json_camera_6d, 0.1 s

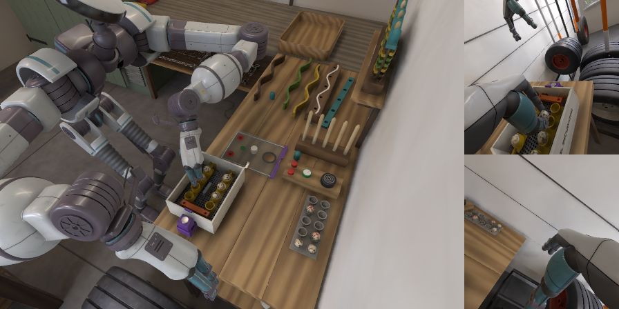R -106 243 574, 1 63 78, 90 34 -28, 119, tips 21 -14 152, 30 130 154, 6 130 155. L -131 79 929, 3 72 69, -31 -65 69, 6, tips 21 -40 153, 24 -78 155, 9 -54 81. Base. Camera 880, -2 -63 -78
{"right": {"position": [-0.106, 0.243, 0.574], "rotation": [0.443, -0.700, 0.560, 0.896, 0.340, -0.284], "gripper": 0.119, "thumb": [0.021, -0.014, 0.152], "index": [0.030, 0.130, 0.154], "middle": [0.006, 0.130, 0.155]}, "left": {"position": [-0.131, 0.079, 0.929], "rotation": [-0.951, 0.232, -0.203, -0.307, -0.651, 0.694], "gripper": 0.006, "thumb": [0.021, -0.040, 0.153], "index": [0.024, -0.078, 0.155], "middle": [0.009, -0.054, 0.081]}, "base": [0.000, 0.000, 0.000]}

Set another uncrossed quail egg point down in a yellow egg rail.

{"right": {"position": [-0.106, 0.243, 0.573], "rotation": [0.443, -0.700, 0.560, 0.896, 0.340, -0.284], "gripper": 0.119, "thumb": [0.021, -0.014, 0.152], "index": [0.030, 0.130, 0.154], "middle": [0.006, 0.130, 0.155]}, "left": {"position": [-0.131, 0.084, 0.934], "rotation": [-0.951, 0.235, -0.199, -0.306, -0.644, 0.702], "gripper": 0.000, "thumb": [0.022, -0.046, 0.152], "index": [0.024, -0.072, 0.154], "middle": [0.009, -0.054, 0.081]}, "base": [0.000, 0.000, 0.000]}
